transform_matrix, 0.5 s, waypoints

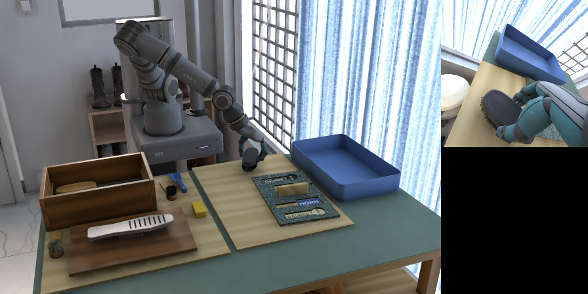R 346 223 56, -16 -8 -98, 49 86 -15, 43, tips 13 11 104, 18 66 105, 4 66 105. Base. Camera 1516 -239 659, -87 27 -41, 31 95 -3
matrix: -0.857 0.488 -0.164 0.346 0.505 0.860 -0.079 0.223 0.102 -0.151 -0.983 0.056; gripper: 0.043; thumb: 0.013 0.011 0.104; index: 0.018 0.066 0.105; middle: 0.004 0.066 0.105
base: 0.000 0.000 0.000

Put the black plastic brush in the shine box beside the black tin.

matrix: -0.546 0.818 -0.181 0.350 0.831 0.556 0.002 0.044 0.102 -0.149 -0.984 0.137; gripper: 0.029; thumb: 0.014 0.024 0.103; index: 0.017 0.057 0.104; middle: 0.004 0.061 0.104
